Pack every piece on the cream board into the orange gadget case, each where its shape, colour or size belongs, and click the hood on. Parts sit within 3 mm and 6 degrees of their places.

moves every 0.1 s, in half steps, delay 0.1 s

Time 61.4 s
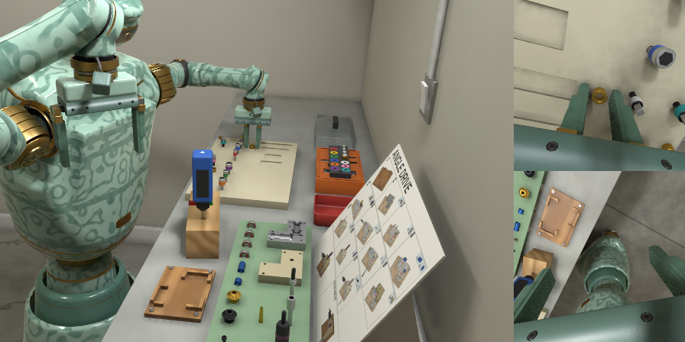C523 R440579446500600500418500442110e382556418 L498648644500600501400500509016e436598679

hold
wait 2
L498486500
L498472502
L498450502
L502432500
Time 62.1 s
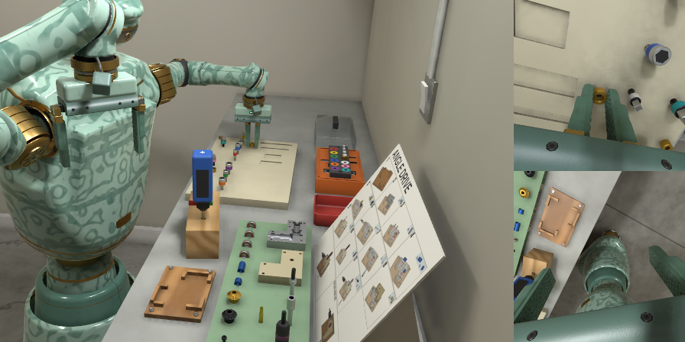C523 R440579446500600500418500442110e382556418 L498644644500600501400500509015e436596679

L512430495e528476499
L529442489e545480496
L554462481e567482490
L573482473
L587494468
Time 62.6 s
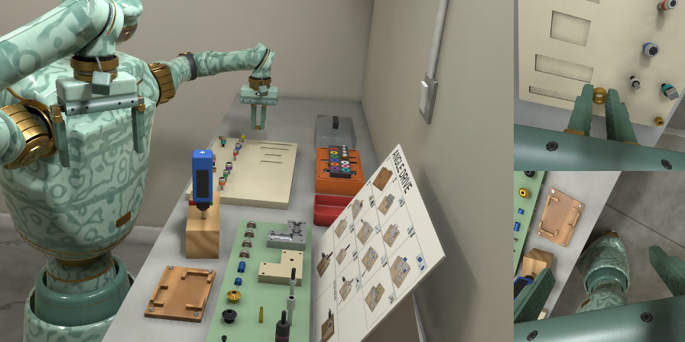C523 R440579446500600500418500442110e382556418 L506630641499600500400499509015e449590678

L596496465
L600496463
L602496461
L602494461
L602494463
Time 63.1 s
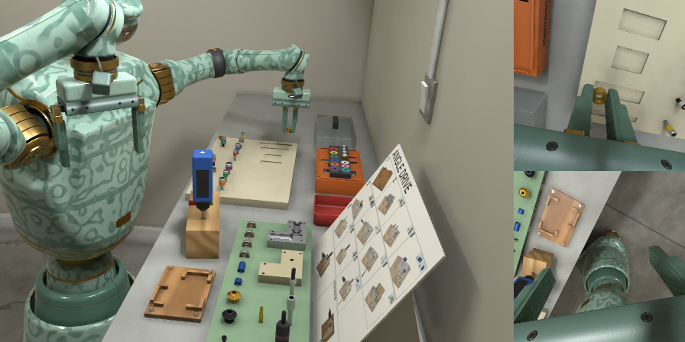C523 R440579446500600500418500442110e382556418 L532629632498600501400498509015e474585667

L602494463e580480435
L600496463500500498500e577480427
L598494465e567484424
L589498468
L573510474
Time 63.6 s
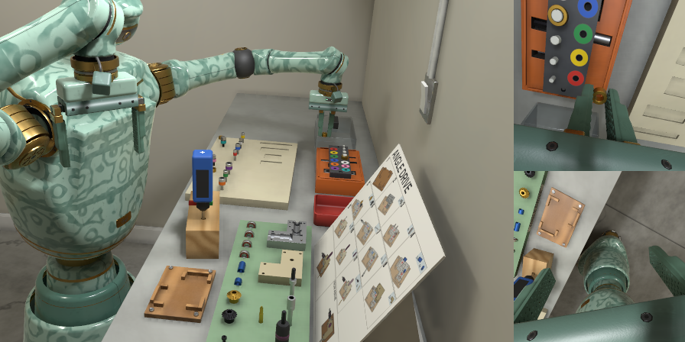C523 R440579446500600500418500442110e382556418 L558628623498600501400498509015e493580647

L556522481
L533526489
L514522497
L504516502
L500508502
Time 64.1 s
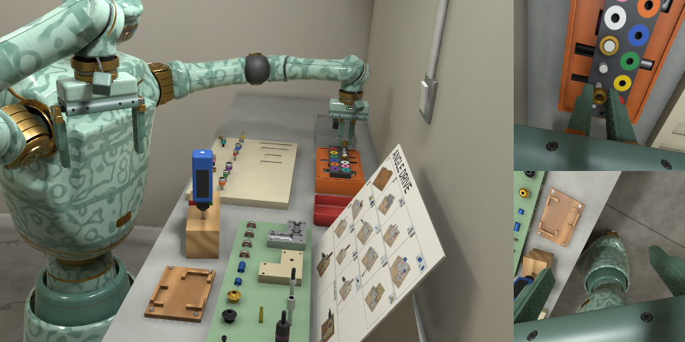C523 R440579446500600500418500442110e382556418 L568634619499600501400499509015e499583639

hold
hold
hold
L498502500498500500500
L498506500
L500510500
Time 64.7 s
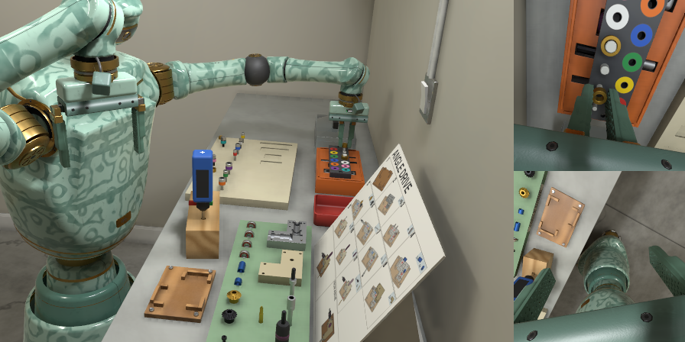C523 R440579446500600500418500442110e382556418 L568635619500600500400499509015e499583639

L500510500
L500512500
L498514500
L498512502
L498506502
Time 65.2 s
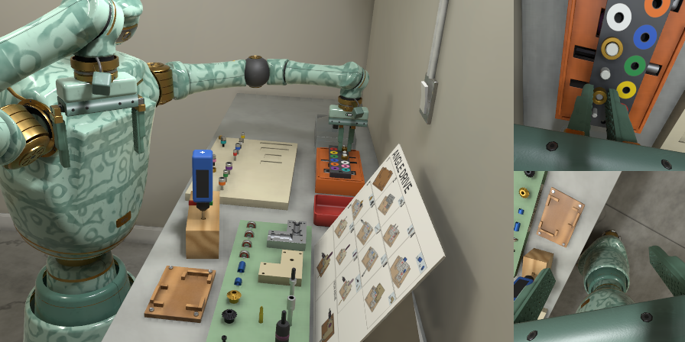C523 R440579446500600500418500442110e382556418 L568638619499600500400499509015e499585640

L500502500
hold
hold
hold
L500500500500500500510
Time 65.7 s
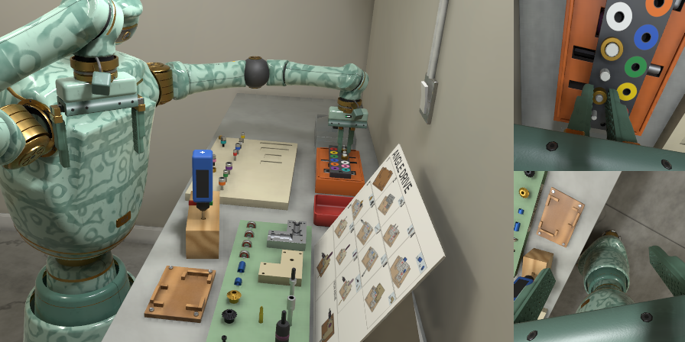C523 R440579446500600500418500442110e382556418 L568639619500600500400500509015e499585640

L500500500500500500505
hold
hold
L498492500
L498478502
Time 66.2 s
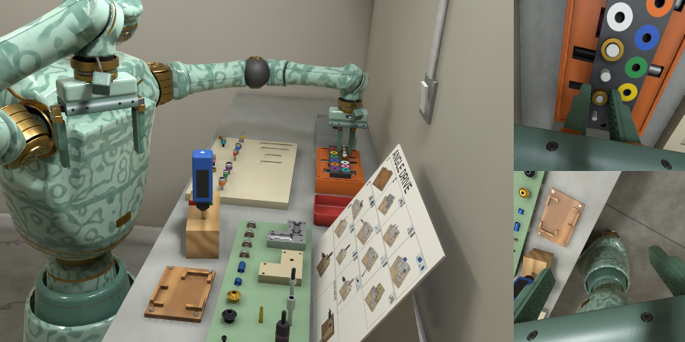C523 R440579446500600500418500442110e382556418 L568639619499600500400499509020e499585639

L489464507
L473454514
L452460524
L429478534
L412494542500500500503
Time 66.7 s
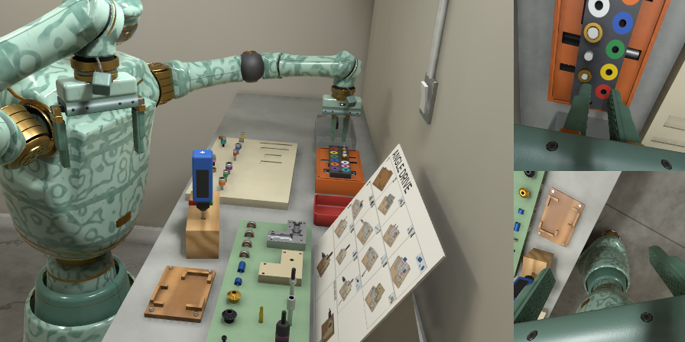C523 R440579446500600500418500442110e382556418 L559630623500600500400500509020e492582650

L399502547
L393502548500500502500
L393502548
L393502548
L393502548
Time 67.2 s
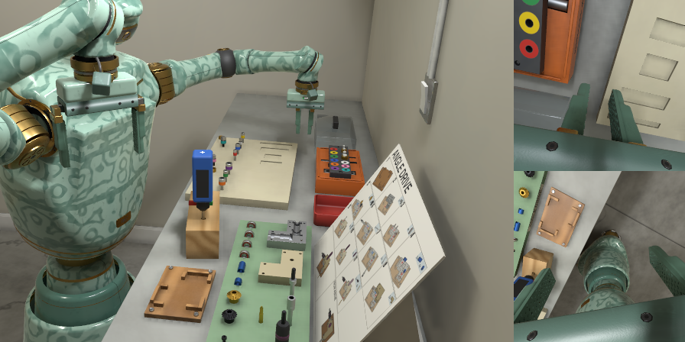C523 R440579446500600500418500442110e382556418 L532630635501600500400501509023e469585669

L393502548e403520547
L393502548e400526541
L393504548e397530531
L393502548
L393504548502500502500
